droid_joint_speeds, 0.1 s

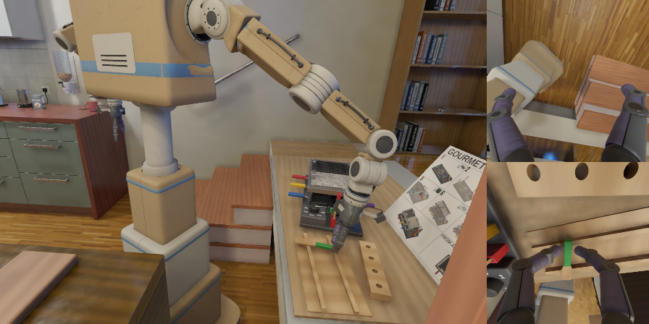R joints 8 58 -39 20 -61 16 -160, 85 -629 44, -5 18 -98, -96 -26 0, 21, tips 0 -19 146, 0 18 146. L joints 68 91 -124 136 -44 -36 -13, 105 415 179, 1 0 -100, 67 75 1, 126, tips 0 90 136, 0 -90 137. Torso joints 751. Base. Camera -570 -741 515, 78 51 -35, 56 -83 3

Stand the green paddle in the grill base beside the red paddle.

[-0.03, -0.08, -0.04, -0.03, 0.14, 0.00, 0.00, 0.88, 0.000, 0.033, 0.010, 0.000, -0.035, 0.011, -0.04, -0.03, -0.04, -0.04, 0.10, -0.02, -0.06, 0.00, 0.000, 0.000, 0.000, 0.000, 0.000, 0.000, 0.014, 0.000, 0.000, 0.00]
